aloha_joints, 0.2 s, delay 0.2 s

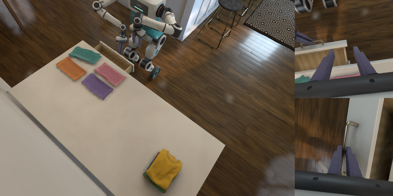R joints 74 24 -113 120 -159 71 22, 422 -11 714, 56 24 -79, 82 -1 58, 12. L joints 110 47 -87 104 -71 103 -122, 422 211 1001, 0 0 -100, 3 100 0, 53. Torso joints 281. Base. Camera 1310 903 2128, -42 -23 -88, -62 78 9
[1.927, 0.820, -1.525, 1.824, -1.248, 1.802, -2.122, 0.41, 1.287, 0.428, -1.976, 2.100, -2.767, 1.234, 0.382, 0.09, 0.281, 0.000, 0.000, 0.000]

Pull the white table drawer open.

[1.927, 0.821, -1.525, 1.824, -1.248, 1.801, -2.122, 0.41, 1.270, 0.419, -1.978, 2.125, -2.782, 1.267, 0.400, 0.00, 0.280, 0.000, 0.000, 0.000]
